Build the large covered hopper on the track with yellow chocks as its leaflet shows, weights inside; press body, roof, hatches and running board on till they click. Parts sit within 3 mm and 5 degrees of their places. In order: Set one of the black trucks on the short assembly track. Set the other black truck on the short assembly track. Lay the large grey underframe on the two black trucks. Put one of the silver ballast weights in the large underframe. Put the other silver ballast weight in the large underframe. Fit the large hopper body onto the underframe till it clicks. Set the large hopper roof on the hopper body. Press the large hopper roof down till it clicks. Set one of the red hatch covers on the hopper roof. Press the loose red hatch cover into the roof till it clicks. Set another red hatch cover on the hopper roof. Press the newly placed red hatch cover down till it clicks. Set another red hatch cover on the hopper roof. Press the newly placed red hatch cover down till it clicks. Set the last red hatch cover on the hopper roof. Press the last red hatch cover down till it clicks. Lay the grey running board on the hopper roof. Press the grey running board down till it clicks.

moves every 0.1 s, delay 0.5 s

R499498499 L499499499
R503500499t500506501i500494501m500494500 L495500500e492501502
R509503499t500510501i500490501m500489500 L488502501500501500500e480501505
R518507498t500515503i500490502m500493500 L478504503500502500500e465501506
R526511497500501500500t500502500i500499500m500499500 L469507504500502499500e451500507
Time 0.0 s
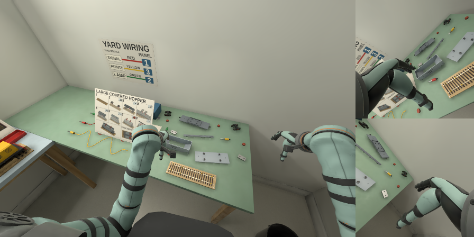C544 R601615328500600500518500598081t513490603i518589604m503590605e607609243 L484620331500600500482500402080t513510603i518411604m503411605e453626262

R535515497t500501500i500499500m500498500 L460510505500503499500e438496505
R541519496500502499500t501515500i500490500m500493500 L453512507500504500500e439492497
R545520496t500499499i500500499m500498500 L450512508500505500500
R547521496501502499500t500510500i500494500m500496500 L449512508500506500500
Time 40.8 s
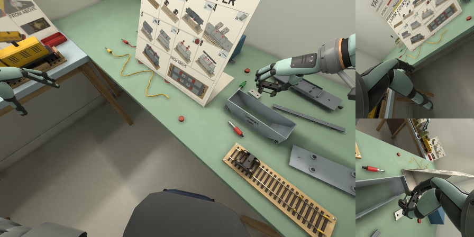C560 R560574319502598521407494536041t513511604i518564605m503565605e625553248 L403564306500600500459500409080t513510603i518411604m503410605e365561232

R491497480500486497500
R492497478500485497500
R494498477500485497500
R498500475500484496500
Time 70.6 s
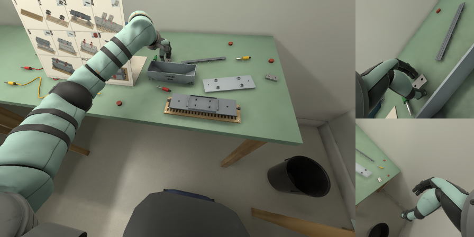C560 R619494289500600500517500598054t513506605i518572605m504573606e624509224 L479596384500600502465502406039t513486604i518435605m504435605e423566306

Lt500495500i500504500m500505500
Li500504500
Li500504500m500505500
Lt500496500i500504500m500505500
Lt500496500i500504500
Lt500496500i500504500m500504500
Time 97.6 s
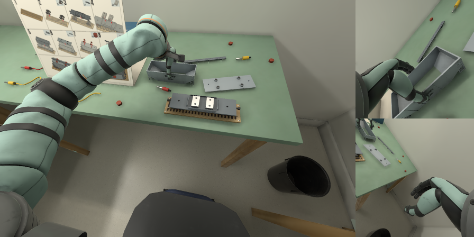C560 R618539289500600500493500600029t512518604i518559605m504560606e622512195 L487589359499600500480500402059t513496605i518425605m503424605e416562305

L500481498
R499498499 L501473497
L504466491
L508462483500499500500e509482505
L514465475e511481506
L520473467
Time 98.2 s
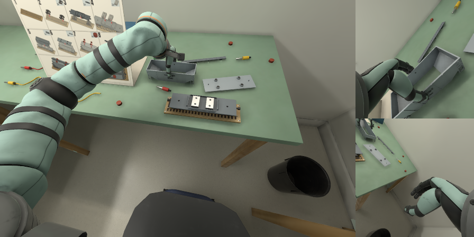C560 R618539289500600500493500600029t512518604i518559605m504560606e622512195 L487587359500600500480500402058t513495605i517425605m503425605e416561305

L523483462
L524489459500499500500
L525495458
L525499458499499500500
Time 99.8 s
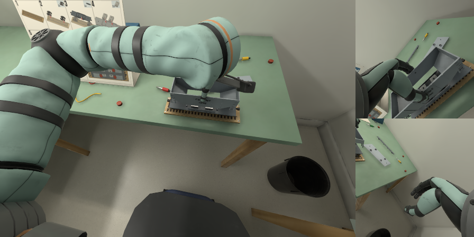C560 R618539290500600500493500600029t512518604i518559605m504560606e622512195 L514574317499600500482500402058t513495605i517425605m503425605e438539312

L498503498500500499500
L499504497500500498500
L499504498
L499504499
L499503499
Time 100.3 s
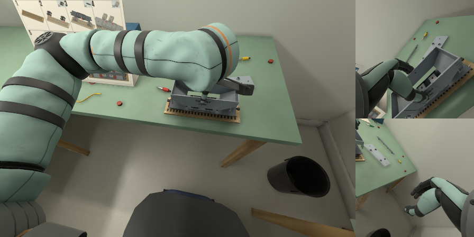C560 R618539290500600500493500600029t512518604i518559605m504560606e622512195 L514575317499600500482500402058t513495605i517425605m503425605e438540312

L499502499
L499502499
L499502499
L499502499
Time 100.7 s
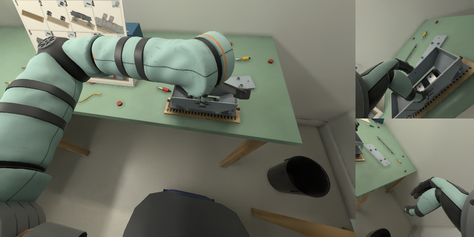C560 R618539290500600500493500600029t512518604i518559605m504560606e622512195 L514578317501600500482500402058t513495605i517425605m503425605e437542312

hold
hold
L498502499
L498504499
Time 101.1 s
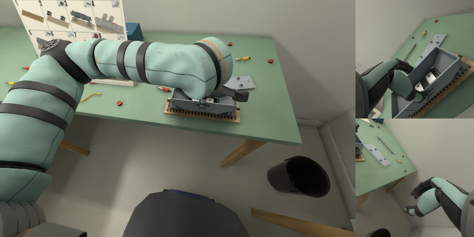C560 R618539290500600500493500600029t512518604i518559605m504560606e622512195 L514579317501600500482500402058t513495605i517425605m503425605e437544312

L499506499
L499508499e501513500
L498509499
L498510499
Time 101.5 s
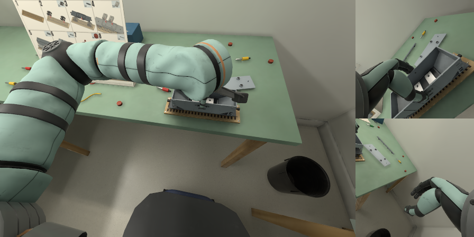C560 R618539290500600500493500600029t512518604i518559605m504560606e622512195 L514580317501600500482500402058t513495605i517425605m503425605e437545312

L499509499
L499508499
L498504499
L498501499
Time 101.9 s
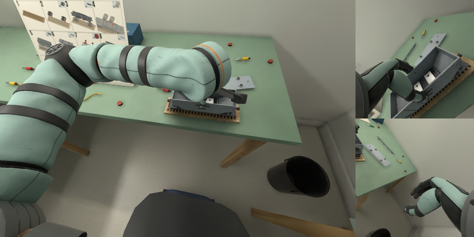C560 R618539290500600500493500600029t512518604i518559605m504560606e622512196 L514581317501600501482501402058t513495605i517425605m503425605e437546313

L499500499
R498497499 L499499499
L498498498
hold
L499499499
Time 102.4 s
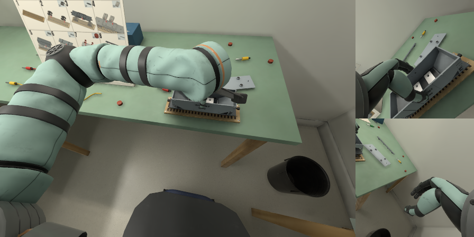C560 R618539290500600500493500600029t512518604i518559605m504560606e622513196 L514581317501600501482501402058t513496604i517425605m503425605e437546313

hold
Rt500497500i500503500m499503500 Lt502472496i500518499m501509499
Rt500492500i500509500m499508500 Lt500491500i500506500m500503500
Rt500487500i500514500m500514500 L499498499t500501500i500499500m500499500
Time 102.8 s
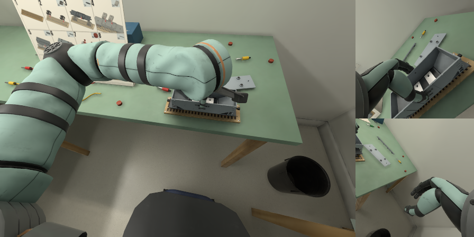C560 R618539290500600500493500600029t512518604i518559605m504560606e622512195 L514580317501600500482500402058t513496604i517425605m503425605e437545312

Rt500483500i500517500m500517500 Lt500501500i500499500m500499500
Rt500481500i500518500m500518500 L499497500t500501500i500498500m500498500
Rt501485500i500513500m500514500 Lt500502500i500498500m500498500
R498499499i500508499 L499496499t500506500i500495500m500495500
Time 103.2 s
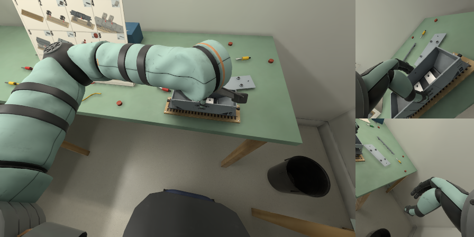C560 R618539290500600500493500600031t512517604i518561605m504561606e622512195 L514580317501600500482500402058t513496604i517425605m503425605e437545312

R494501503i500503500 L499491499t500507500i500495500m500495500
R489504507t500499500 L498485500t500504500i500497500m500497500
R482508512 L490479500t501500500
R475512517 L481474501500501500500t500498500
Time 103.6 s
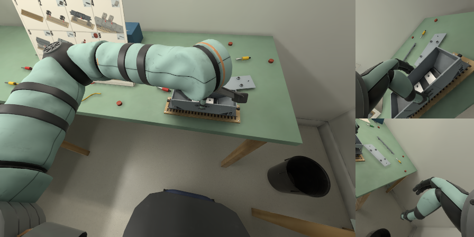C560 R618539290500600500493500600065t512501605i518579605m503579606e622512195 L514580317501600500482500402063t513499604i517423605m503423605e437545312

R468515521 L469473502e471488496
R464517525 L460473503e462491493
R462518527 L456474504500501501500
R462519527 L455474504
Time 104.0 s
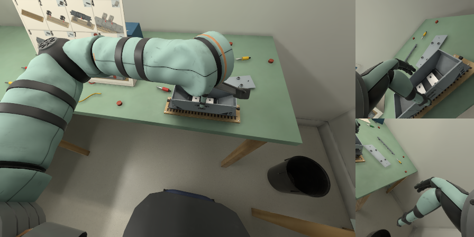C560 R615541292500600500493500600081t513492604i518587605m503587606e623513198 L513575317501600500482500402074t513505604i517418605m503418605e435540312

R462519526 L455475503500501501500
R462519526 L454475503e458496480
R461519527e496520549 L454474503499501500500e459499477
R461519527502500500500 L454474504
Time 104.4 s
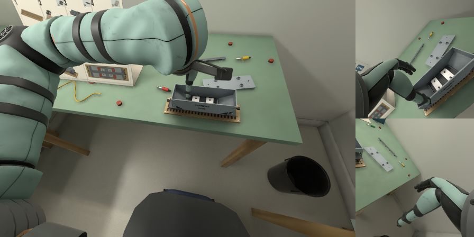C560 R603547301500600500493500600081t513492604i518587605m503587606e627516208 L502565318501600500481501402072t513503604i517418605m503418605e424535310

R461518526 L454474504500501501500
R462519526 L454475503
R463519527 L455475503500501501500e470496471
R463520527 L456474504e475497471
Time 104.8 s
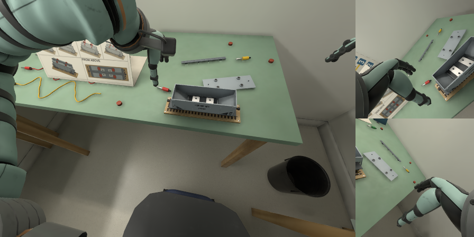C560 R585558314500600499493501600081t513492604i518587605m503587606e628528234 L480553320501600501479501402072t513503604i517418605m503418605e400531299

R464520527 L456474504500501501500e478497471
R464519526 L455474503500502501500
R467520523 L455475503
R472519520 L455474503
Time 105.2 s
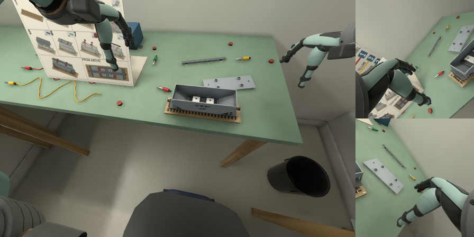C560 R570565325500600501493499600081t513492604i518587605m503587606e624534249 L462544321501600500478501403072t513503604i517418605m503418605e388529288

R479519516501499500500 L456474503500501501500
R486517511 L457475503e494487474
R493514506501500500500 L460477502e497493485
R497510502 L464480501e499501497
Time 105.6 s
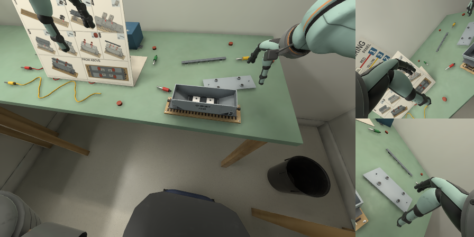C560 R553575337500600500493500600081t513492604i518587605m503587606e613541266 L443533323501600500475500403072t513503604i517418605m503418605e378526273

R499506500 L470484500500501500500e499504501
L476487500
L483490499
L489493497
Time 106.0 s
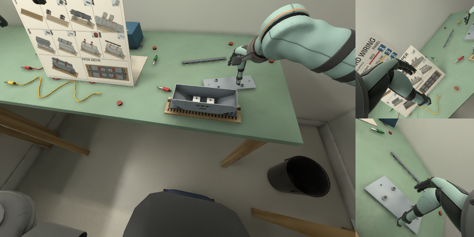C560 R543584345500600501492499600081t513492604i518587605m503587606e603548275 L421520325501600500474500403072t513503604i517418605m503418605e374519258

L495496497
L499499498
hold
hold
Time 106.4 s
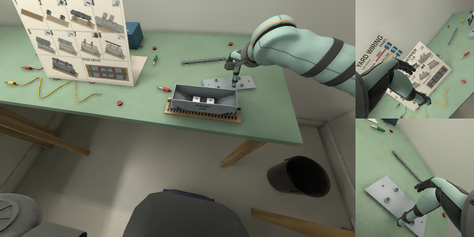C560 R542587346500600501492499600081t513492604i518587605m503587606e603549275 L410514326501600500473500404072t513503604i517418605m503418605e374519257

hold
hold
R502498499 L501500497
R503498499 L502501496
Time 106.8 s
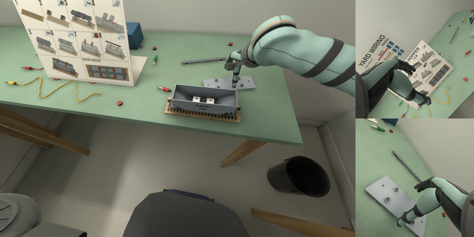C560 R542587346500600501492499600081t513492604i518587605m503587606e603549276 L407513327501600500473500404072t513503604i517418605m503418605e374518257

hold
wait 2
R500502498
R500507498
R501512499 L500499497
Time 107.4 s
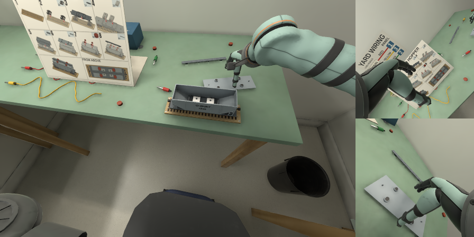C560 R542587346500600501492499600081t513492604i518587605m503587606e603549275 L407513326500600500473500404072t513503604i517418605m503418605e374519258

R501516499
R501515498
R501511499
R501507499
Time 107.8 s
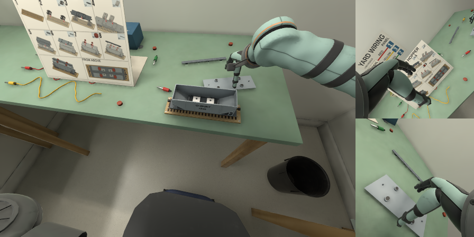C560 R542588346500600501492499600081t513492604i518587605m503587606e603549275 L407513326501600500473500404072t513503604i517418605m503418605e374519258

R501505499
hold
R500499499
Rm500500499
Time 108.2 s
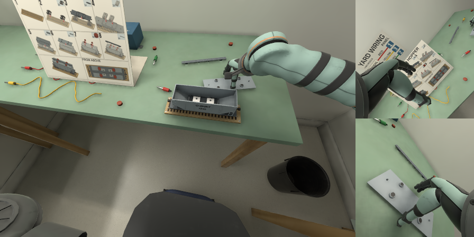C560 R542594345500600501492499600081t513492604i518587605m503587606e603553275 L407513326501600500473500404072t513503604i517418605m503418605e374519258

hold
Rt500504500i500498500m500498499
Rt500506500i500496500m500494500
Ri500496500
Rt500505500i500495500m500494501
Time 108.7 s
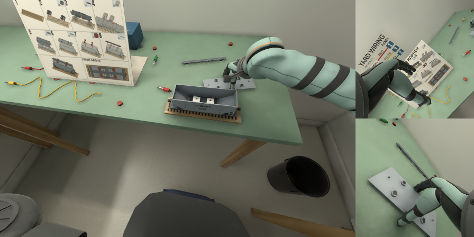C560 R542597346500600502492498600081t513492604i518587605m503587605e603555275 L407513326501600500473500404072t513503604i517418605m503418605e374519258

Rt500506500i500495500m500494500
Rt500506500i500495500
Rt500506500i500495500m500495500
Rt500501500i500495500m500500501
Rt500508500m500498500
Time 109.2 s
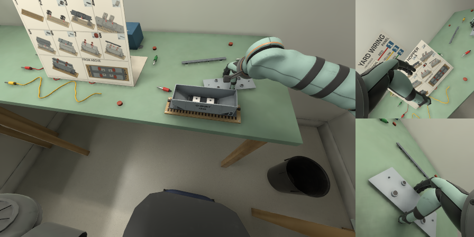C560 R542597346500600501492499600071t513498604i518582605m503581605e603555275 L407513326501600500473500404072t513503604i517418605m503418605e374519258

Rt500516500i500492501m500495500
Rt501523499i500489500m500493499
Ri499488500
R501498499t501522499i499486500m500492500
R501493499
R501485499i500487500
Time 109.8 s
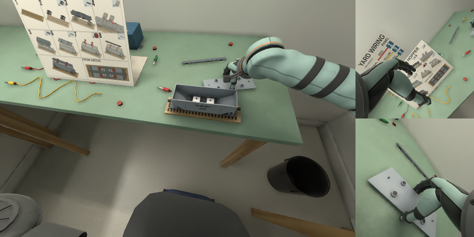C560 R542597346500600502492498600063t513502604i518576605m503577605e603555275 L407513326501600500473500404072t513503604i517418605m503418605e374519258

R500476498500501500500
R499468497500503500500
R497461495500504500500
R494456492500504500500
R489455487500505500500
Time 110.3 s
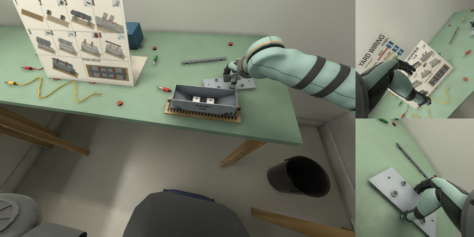C560 R542596346500600501492499600061t513503605i517576605m503577605e603554275 L407513326501600500473500404072t513503604i517418605m503418605e374519258

R483458482500506500500
R476467475500506500500
R471478470500506500500
R468489467500506500500
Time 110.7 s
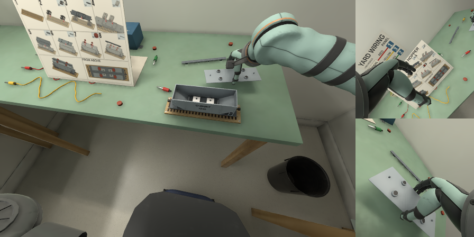C560 R541581344500600502497499600061t513503605i518576605m503577606e602544276 L407513326500600500473500404072t513503604i517418605m503418605e374519258

R468497466499506499500
R470502468499505500500
R474506472500505500500
R481511479
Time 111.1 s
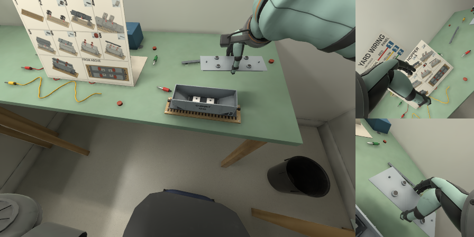C560 R534566337500600502504498600061t513503605i518576605m503577606e599534278 L407513326500600500473500404072t513503604i517418605m503418605e374519258

R488514485499502500500
R494513492
R498509497
R500504498
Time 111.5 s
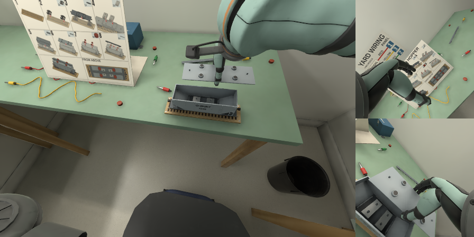C560 R519565322501600502514498599061t513503605i518576605m503577606e588523282 L407513326500600500473500404072t513503604i517418605m503418605e374519258

hold
hold
R500503499500501499500
R500506499500501498500
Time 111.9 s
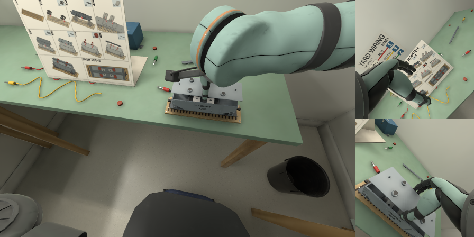C560 R515570317501600502517498599061t513503605i518576605m503577606e585523284 L407513326501600500473500404072t513503604i517418605m503418605e374519258

R500505499
R500503499
R501502499
R501501498
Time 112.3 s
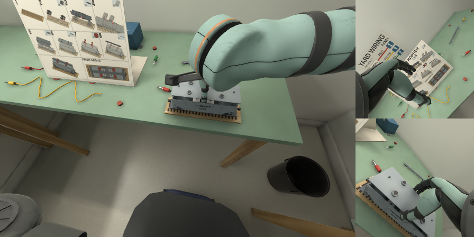C560 R514572317501600501517498599061t513503605i518576605m503577606e585524284 L407513326501600500473500404072t513503604i517418605m503418605e374519258

R500501498
R500501499
R501501499
R501501499
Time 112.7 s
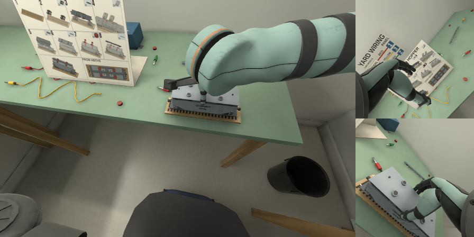C560 R514575317503600501518498598061t513503605i518576605m503577606e583525285 L407513326501600500473500404072t513503604i517418605m503418605e374519258

hold
hold
Rt501516499i500490500m500494499
R501498499t500505500i500497500m500498500
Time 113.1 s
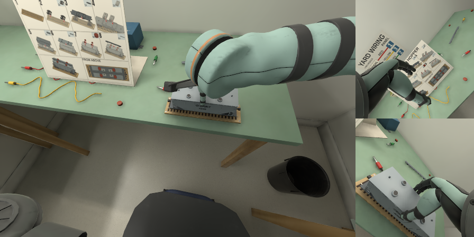C560 R514576317503600501518498598061t513503605i518576605m503577606e583526285 L407513326501600500473500404072t513503604i517418605m503418605e374519258

Rt500499500i500501500m500501500
Rt500499500i500501500m500501500
R500497499t500499500i500502500m500502500
R500496499t500498500i500502500m500503500
R501494499t500494500i500506500m500506500
R501492500t500494500i500505500m500504500
R503492505
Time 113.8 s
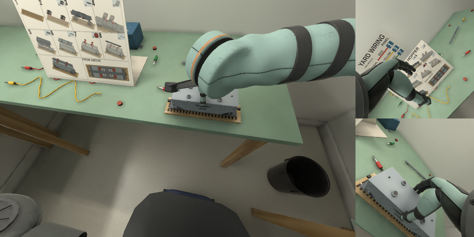C560 R514576317503600501518498598064t513501604i518578605m503578606e583526285 L407513326501600500473500404072t513503604i517418605m503418605e374519258

R505493511t500499500
R506495517
R507498520
R506500518
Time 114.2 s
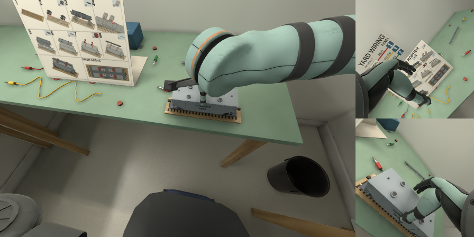C560 R514575317503600501518498598074t512496604i518583605m503583606e583525285 L407513326501600500473500404072t513503604i517418605m503418605e374519258

R505500514
R503501507
R501502501
R501504499
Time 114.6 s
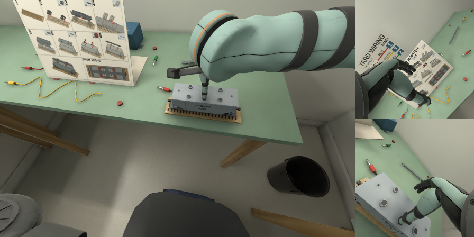C560 R516573324503600501518499598076t512495604i518584605m503583606e584527285 L407513326501600500473500404072t513503604i517418605m503418605e374519258

R501507499
R501508499e499512502
R501511499
R501512499
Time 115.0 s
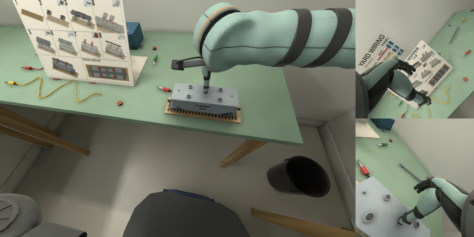C560 R517574329503600501518498598076t512495604i518584605m503583606e585529285 L407513326501600500473500404072t513503604i517418605m503418605e374519258

R501511499501500499500t501503501
hold
Rt502506502
R501505496
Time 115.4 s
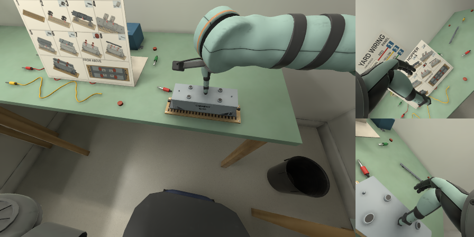C560 R517576330502600500518500598078t512493604i518584605m503583606e585532286 L407513327501600500473500404072t513503604i517418605m503418605e374520259

R501500496t503508502
R501496496t503507502
R501492497t503506501
R500493498
